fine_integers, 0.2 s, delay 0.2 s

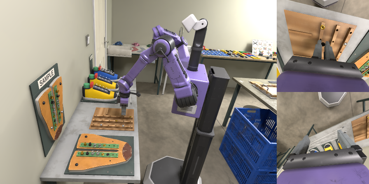R 325 -225 318, 0 0 -100, 0 100 0, 94. L 427 179 56, 0 0 -100, -28 96 0, 13. Base. Camera 141 1113 707, 19 -87 -45, -97 -25 8
32527,-22457,31776,9,-31416,-25,9400,42729,17865,5645,-4490,31047,-37,1338,0,0,0

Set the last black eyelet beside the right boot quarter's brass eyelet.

32562,-22378,31793,8,-31418,-13,9400,42228,28226,6321,-4504,31062,-53,0,0,-1,1
